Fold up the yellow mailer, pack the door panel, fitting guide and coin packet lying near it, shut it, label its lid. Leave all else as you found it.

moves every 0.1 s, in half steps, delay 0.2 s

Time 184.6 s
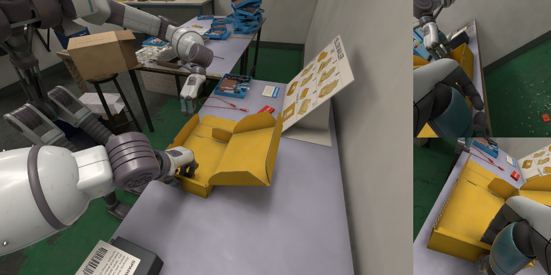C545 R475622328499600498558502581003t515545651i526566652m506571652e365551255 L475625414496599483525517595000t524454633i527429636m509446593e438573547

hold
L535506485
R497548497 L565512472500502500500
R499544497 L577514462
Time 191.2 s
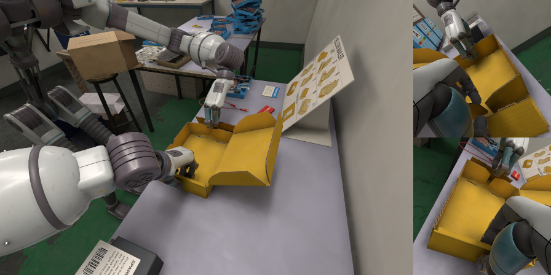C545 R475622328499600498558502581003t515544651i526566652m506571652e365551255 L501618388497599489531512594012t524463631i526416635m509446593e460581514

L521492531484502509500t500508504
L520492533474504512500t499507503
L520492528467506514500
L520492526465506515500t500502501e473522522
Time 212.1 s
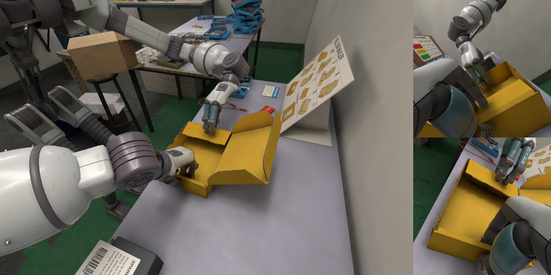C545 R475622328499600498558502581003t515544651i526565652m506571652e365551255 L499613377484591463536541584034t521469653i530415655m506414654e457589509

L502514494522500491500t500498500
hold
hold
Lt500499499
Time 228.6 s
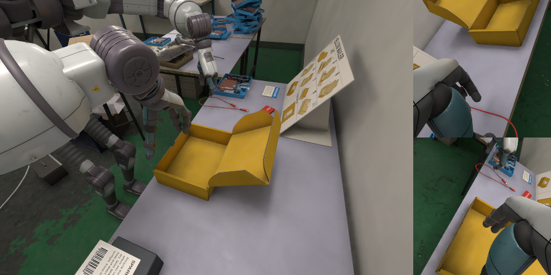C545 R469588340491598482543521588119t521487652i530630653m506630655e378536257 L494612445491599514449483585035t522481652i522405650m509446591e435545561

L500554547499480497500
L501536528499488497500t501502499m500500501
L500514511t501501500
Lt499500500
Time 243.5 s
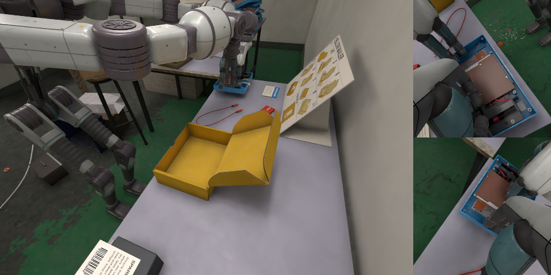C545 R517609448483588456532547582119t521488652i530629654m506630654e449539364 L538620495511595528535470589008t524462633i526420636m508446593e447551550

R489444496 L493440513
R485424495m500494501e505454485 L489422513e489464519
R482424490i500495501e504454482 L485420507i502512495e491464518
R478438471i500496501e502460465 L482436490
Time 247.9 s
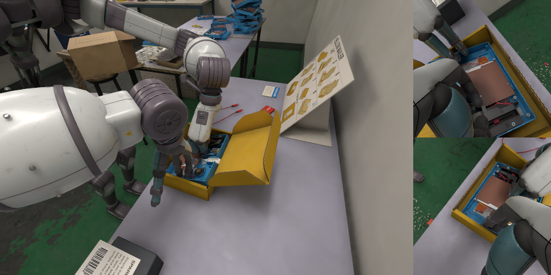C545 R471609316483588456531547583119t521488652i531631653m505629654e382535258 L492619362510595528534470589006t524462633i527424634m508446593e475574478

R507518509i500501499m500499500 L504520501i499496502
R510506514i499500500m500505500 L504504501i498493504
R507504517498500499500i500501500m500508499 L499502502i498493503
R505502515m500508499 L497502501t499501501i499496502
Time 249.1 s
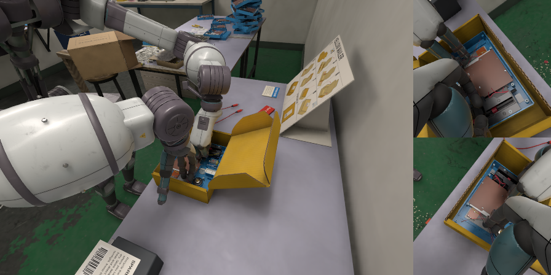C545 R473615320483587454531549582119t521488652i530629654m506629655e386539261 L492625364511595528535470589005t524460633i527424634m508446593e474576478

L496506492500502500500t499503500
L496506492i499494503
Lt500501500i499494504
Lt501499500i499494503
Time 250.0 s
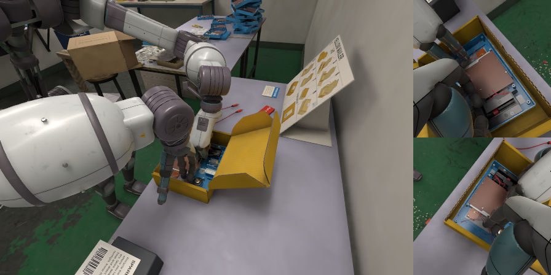C545 R473615320483587454531549582119t521488652i530629654m506629655e386539261 L492625362511595528537470588007t524462633i526422635m508446593e474575477

hold
hold
hold
Li499496502
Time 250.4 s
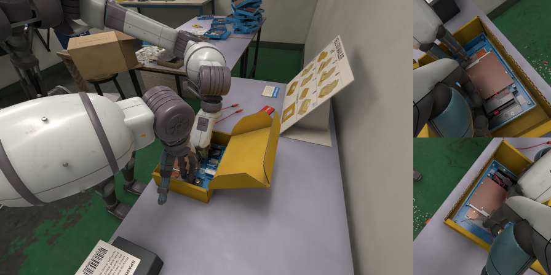C545 R474614320483587454531549582119t521488652i530629654m506629655e386538261 L492625362511595528537470588008t524462633i526421636m508446593e474575477

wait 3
Li499497502
hold
R494502494500502500500 L496508494
R486504486500504500500 L490510486
R488504487 L486510480503498499500
L484510479
L493504491i500499500
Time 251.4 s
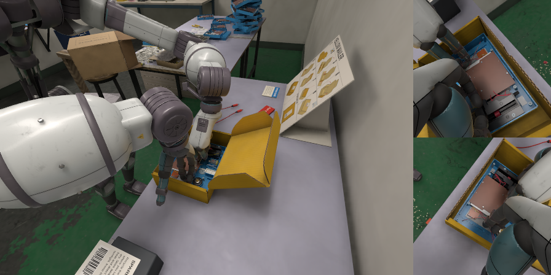C545 R472615319482587454532549581119t521488652i530629654m506629655e385538260 L492625361511595528536470588007t524462633i526422636m508446593e474576476

L501506509500500500500
L508506520
L509504522
L504502512i500501500
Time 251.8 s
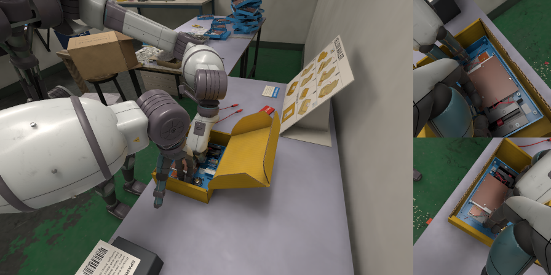C545 R471615318482587455532549581119t521488652i530629654m506629655e384538260 L490626359511595528536469588008t524462633i526420636m508446593e474576474

L499502497
Li500502499
L499500496
hold
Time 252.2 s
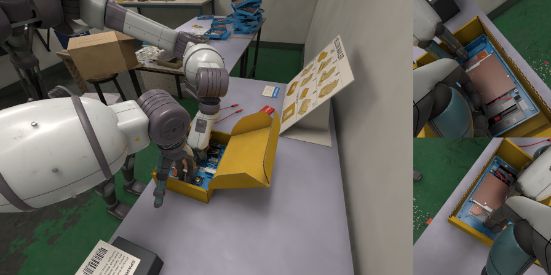C545 R472615318482587455532549581119t521488652i530629654m506629655e384538260 L491626361511595528535470588008t524462633i526421636m508446593e474576476

L500500500
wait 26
L501502504
L501502509
L502504513
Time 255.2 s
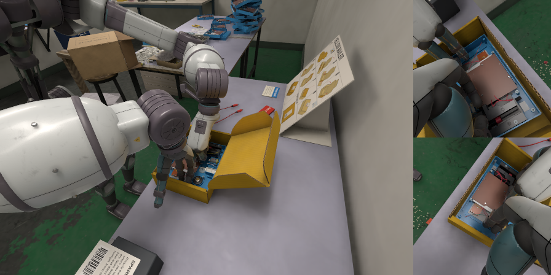C545 R472615318482587455532549581119t521488652i530629654m506629655e384538260 L491626361511595529535469588007t524462633i526422635m508446593e474576476

L502504513
L499502502i500501500
L495500490
L496500488
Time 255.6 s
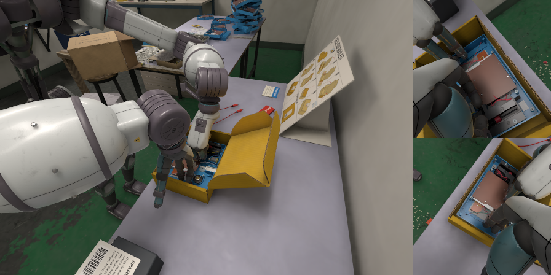C545 R472615318482587455532549581119t521488652i530629654m506629655e384538260 L491626363511595528535470588007t524462633i526422635m508446593e473576478

hold
hold
hold
hold
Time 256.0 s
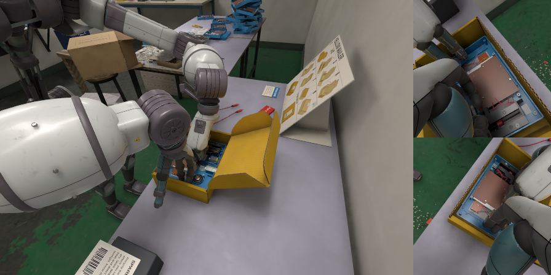C545 R472615318482587455532549581119t521488652i530629654m506629655e384538260 L490626361511595529535469588007t524461633i526423635m508446593e474576476

hold
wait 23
R496502494 L501502504
R491504488 L503504510
R490504486 L504504514
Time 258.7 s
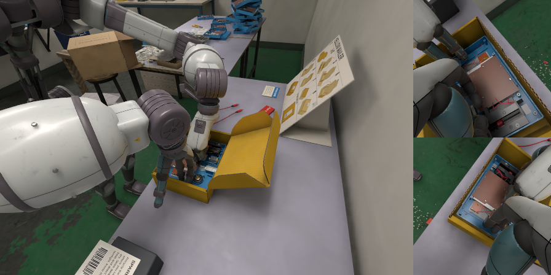C545 R472615318482587455532549581119t521488652i530629654m506629655e384538260 L490626361511595529535469588007t524461633i526423635m508446593e474576476

R491504488 L504506514i500499500
R498504489 L508506507
R504504489i500497501 L512506502i500501500
R510504489m501496501 L515506499
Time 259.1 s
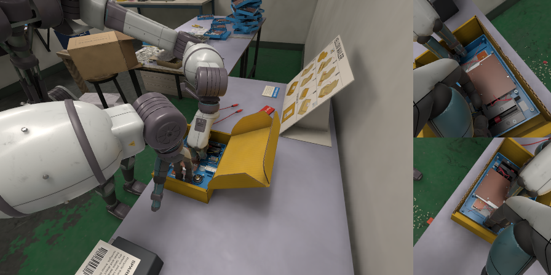C545 R470616316482588455533548581119t521488652i530631653m505631654e382538259 L491626363511595528535470588008t524461633i526421635m508446593e473576478

R512504489 L516506497i500503500
R510502495i499495502m500495501 L510506495
R506502502m500495501 L503504492i500504499
R504500506i499495502m500495501 L499502491
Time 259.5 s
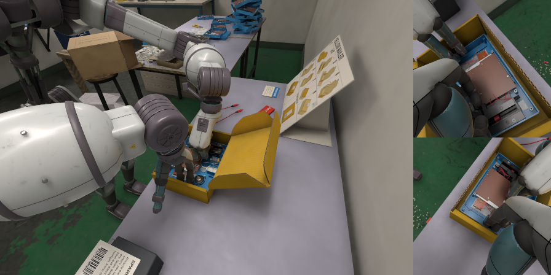C545 R472616315482588456532548582119t521487652i530631653m506632654e382539259 L493626362511595528536470588008t524462633i526420636m508446593e474576477

R506498508 L497500490
Li500501500
Ri500501500m500501500 Li500499500
Ri500502499m500502499
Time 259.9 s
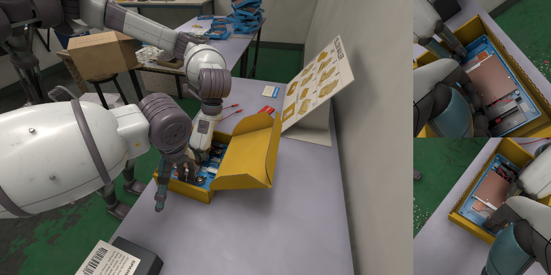C545 R473615316482587455532549581119t521487652i530627655m506627655e384539260 L492626361511595529535469588006t524462633i526424635m508446593e474576475

Ri500502499
Rm500502500
Ri501505498
Ri501506498
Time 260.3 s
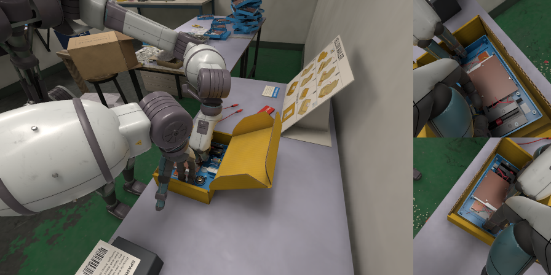C545 R473615316482587455532549581118t521488652i529625655m506628654e384539260 L492626360511595529535469588007t524461633i526423635m508446593e474576475

hold
hold
Ri500503499
hold
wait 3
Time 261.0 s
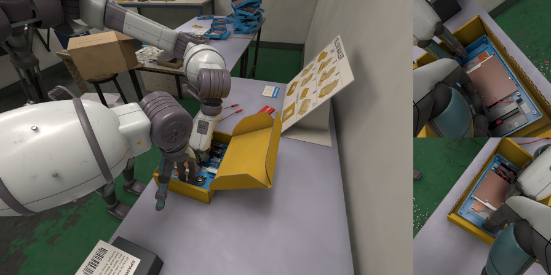C545 R473615316482587455532549581119t521488652i530627654m506630655e384539260 L492626360511595529535469588007t524461633i527423635m508446593e474576475

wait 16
R500496500 L500496500
R501480503e503484499 L499476497
R502458505t500507501i500499500m500499500 L499452496
R501440504t500510501i500496500m500495500 L500430500e517466500
R497432503t500512501i500493500m500492500 L499420508e518460504
R495424502t500511501i500494499m500490500 L500410511e517458506
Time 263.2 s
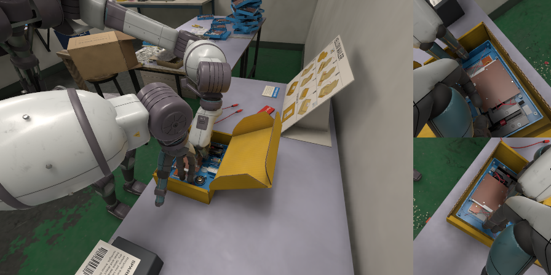C545 R473608317482587455532549581110t521494653i530622656m506628655e384535259 L492617360511595529536469588007t524461633i527423635m508446593e476572475

R495424502t500506500m500490500 L500406511e516460503
R497452501t500506500i500495499m500489500 L502406511e518458504
R500482500t500504500i500493500m500495500 L502412511
R500500500t500503500i500497500m500495500 L502444507
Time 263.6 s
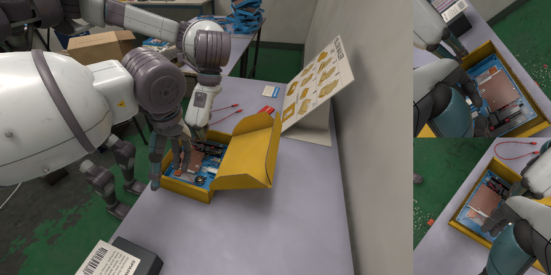C545 R472594317482587455532549581092t521504653i530616655m506616655e383530259 L492601362512595528535469588007t524461633i527423635m508446593e478566476

Ri500496500m500496500
Rt500505500i500498500m500498500
Rt500501500i500501500m500499500
Ri500501500 L500500500500498500500i500499501
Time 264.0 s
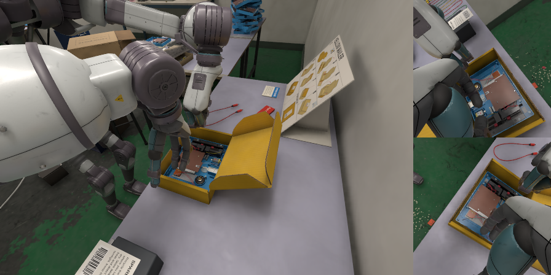C545 R472594317482587455532549581081t522508653i530609655m506609655e384529259 L492591363511595529536469588007t524461633i526423635m508446593e480560476

Rt500507500i500495500m500496500 Lt500504505i499495506m500500505
Rt501516500i500489500m500494500 Lt500517515i497478517m499498523
Rt501520498i500486499m500492499 Lt501532520i500462519m498473550
Ri500490499 Lt501543512i503461510m498433552
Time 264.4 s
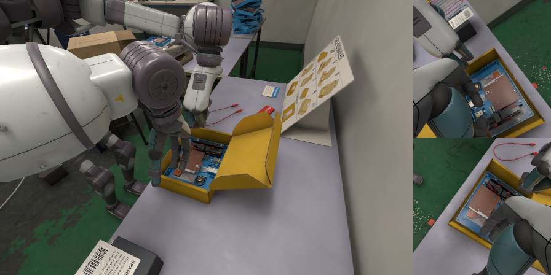C545 R472594317482587455532549581068t522516653i530604655m506606655e384529259 L492591363511595529535469589017t524468640i525414645m508447602e480561476

Rt500507499 Lt499533503i503476501m499438533
Rt500502500 Lt497518498i504488498m500460508
Lt497507499i503494499m500481500
hold
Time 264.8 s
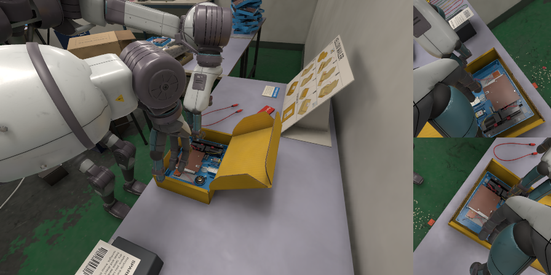C545 R472594317482587455532549581047t522530652i530594654m506601654e384529259 L492591363511595529535469589110t524510653i527374655m506384655e480561476

hold
Rt499487502i500504501m500498501 B499498500
Rt499484502i500508501m500502501 B494493500
Rt499483500i500510500m500506500 B488485500
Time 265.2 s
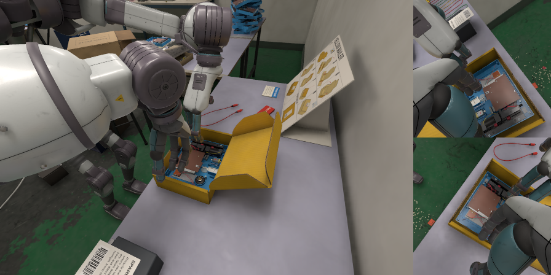C545 R472594317482587455532549581047t523530652i530594654m506600654e384529259 L492591363511595529535469589119t522514652i530371654m506370655e480561476

Rt500488500i500510500m500508500 B482477499
Ri500506500 B478471499
Rt500496500 B476468499
B475467499
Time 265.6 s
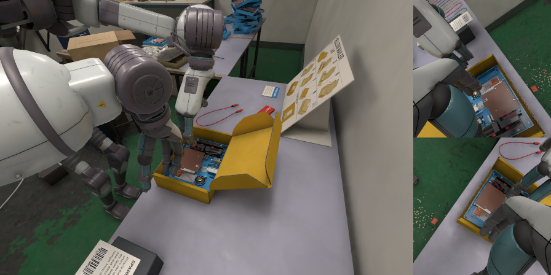C545 R465594313482587454532549581076t521510653i530607655m506607654e378529255 L485591359511595529535470589119t521514652i530371654m506370655e475561472

B475468499
B478471499
B482476500
B487483500
